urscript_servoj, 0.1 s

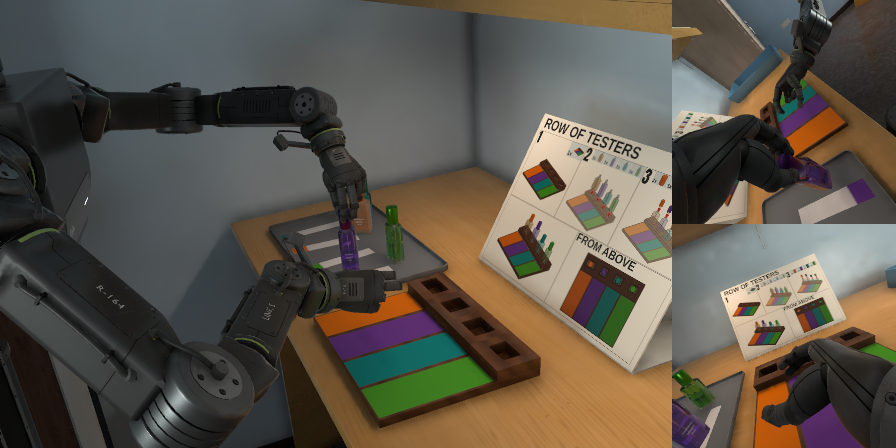R joints 42 32 -79 106 -16 -47 146, 525 33 97, 33 81 -47, 93 -38 0, 49, tips 13 8 105, 20 70 106, 5 70 106, -8 34 56, -17 33 50. L joints 64 55 -68 96 100 -62 -44, 519 196 154, 1 0 -100, -26 97 0, 16, tips 12 -24 105, 20 -51 105, 6 -53 105, -8 -36 47, -18 -35 43. Torso joints 750. Base. Camera 344 -901 604, 13 91 -39, 97 -19 -12
servoj([0.7368, 0.5528, -1.3727, 1.8498, -0.2720, -0.8163, 2.5403]) # right
rq_move(100) # right
set_thumb([0.013, 0.008, 0.105]) # right
set_index([0.020, 0.070, 0.106]) # right
set_middle([0.005, 0.070, 0.106]) # right
set_ring([-0.008, 0.034, 0.056]) # right
set_little([-0.017, 0.033, 0.050]) # right
servoj([1.1147, 0.9643, -1.1900, 1.6690, 1.7375, -1.0826, -0.7618]) # left
rq_move(205) # left
set_thumb([0.012, -0.024, 0.105]) # left
set_index([0.020, -0.051, 0.105]) # left
set_middle([0.006, -0.053, 0.105]) # left
set_ring([-0.008, -0.036, 0.047]) # left
set_little([-0.018, -0.035, 0.043]) # left
set_torso([0.750])
set_base([0.000, 0.000, 0.0000])

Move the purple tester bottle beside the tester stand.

servoj([0.7336, 0.5530, -1.3726, 1.8477, -0.2765, -0.8130, 2.5426]) # right
set_thumb([0.013, 0.008, 0.104]) # right
set_little([-0.018, 0.033, 0.050]) # right
servoj([1.1705, 0.7837, -1.2344, 1.5878, 1.7009, -1.1048, -0.7446]) # left
rq_move(253) # left
set_thumb([0.012, -0.039, 0.100]) # left
set_index([0.019, -0.047, 0.104]) # left
set_middle([0.005, -0.044, 0.101]) # left
set_ring([-0.009, -0.036, 0.047]) # left
set_little([-0.018, -0.034, 0.043]) # left
set_torso([0.752])
set_base([0.000, 0.000, -0.0002])
